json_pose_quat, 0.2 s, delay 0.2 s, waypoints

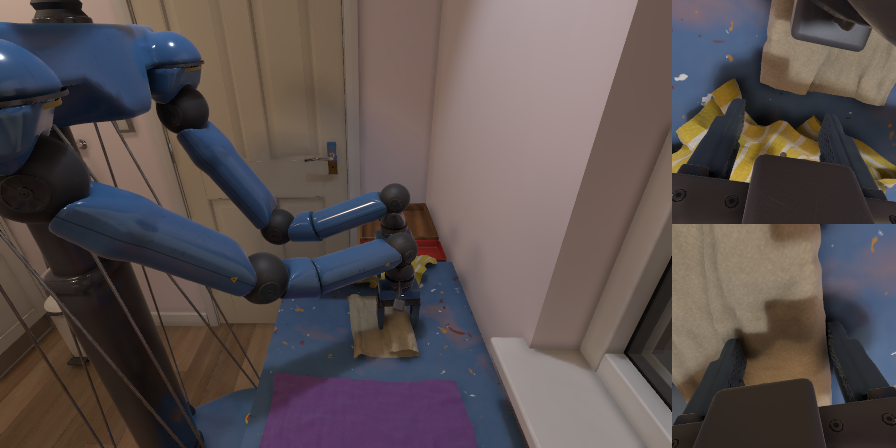R 582 65 836, 0 0 -100, 100 8 0, 74. L 578 185 907, 0 0 -100, -100 -8 0, 66. Base. Camera 494 -612 1504, -7 87 -48, 100 6 -5
{"right": {"position": [0.582, 0.065, 0.836], "rotation": [0.000, 0.678, 0.735, -0.003], "gripper": 0.074}, "left": {"position": [0.578, 0.185, 0.907], "rotation": [0.002, -0.736, 0.677, -0.001], "gripper": 0.066}, "base": [0.000, 0.000, 0.000]}

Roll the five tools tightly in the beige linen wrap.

{"right": {"rotation": [0.003, 0.676, 0.736, 0.001], "gripper": 0.067}}
